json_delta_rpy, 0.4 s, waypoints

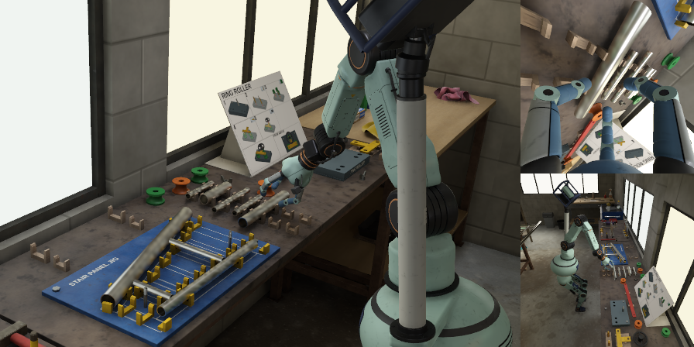R 454 -230 904, 60 1 -80, 80 0 60, 55, tips 0 -35 146, 31 18 146, -30 18 147. Base. Camera -382 1378 1707, 45 -81 -38, -86 -51 7

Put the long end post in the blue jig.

{"arm": {"position": {"x": 32.0, "y": 0.7, "z": -47.5}, "rotation": {"roll": -0.7, "pitch": -0.5, "yaw": -0.3}, "grip": 0.39, "thumb": {"thumb_x": 0.0, "thumb_y": -0.1, "thumb_z": 0.0}, "index": {"index_x": 0.3, "index_y": 0.2, "index_z": 0.1}, "middle": {"middle_x": -0.6, "middle_y": 0.3, "middle_z": -0.4}}, "base": {"forward": 0.0, "left": 0.1, "turn_left": 0.0}}
